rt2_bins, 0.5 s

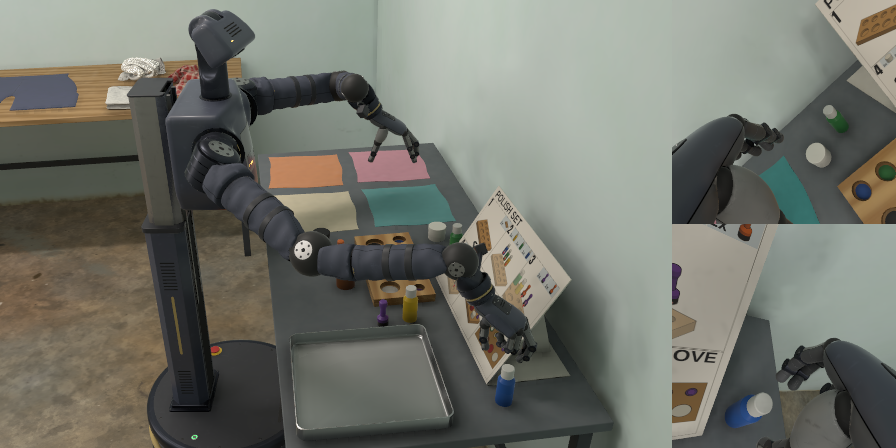R 691 -571 139, -1 0 -100, 92 -40 -1, 56, tips 15 12 124, 24 82 125, 6 82 125, -9 41 66, -21 39 59. L 504 72 268, 0 0 -100, -100 0 0, 96, tips 15 12 123, 21 -106 124, 4 -106 125, -13 -107 122, -28 -104 102. Base. Camera 370 -1658 1070, -1 86 -50, 100 1 -1

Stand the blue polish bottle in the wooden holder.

0 137 125 116 127 128 125 107 128 128 128 128 128 128 128 128 128 128 128 128 128 128 128 128 128 128 128 128 128 0 128 128 128 128 128 128 128 128 128 128 128 128 128 128 128 128 128 128
